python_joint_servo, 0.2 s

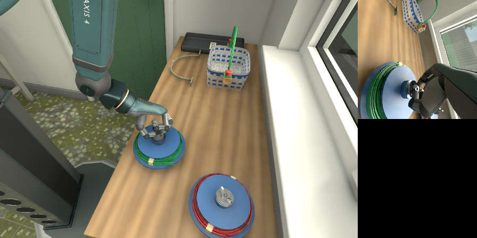R joints 11 76 123 -65 -36, 452 -82 92, 16 -39 -91, 95 30 4, 5, tips 18 32 106, 18 60 108, 7 45 65. Torso joints 880. Camera 471 -427 552, 8 66 -75, 99 -10 1
arm.servo_j([0.188, 1.324, 2.147, -1.126, -0.634])
arm.gripper.move(0.005)
arm.move_thumb(0.018, 0.032, 0.106)
arm.move_index(0.018, 0.060, 0.108)
arm.move_middle(0.007, 0.045, 0.065)
torso.move(0.880)

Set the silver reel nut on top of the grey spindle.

arm.servo_j([0.186, 1.337, 2.137, -1.128, -0.633])
arm.gripper.move(0.001)
arm.move_thumb(0.017, 0.033, 0.106)
arm.move_index(0.019, 0.054, 0.106)
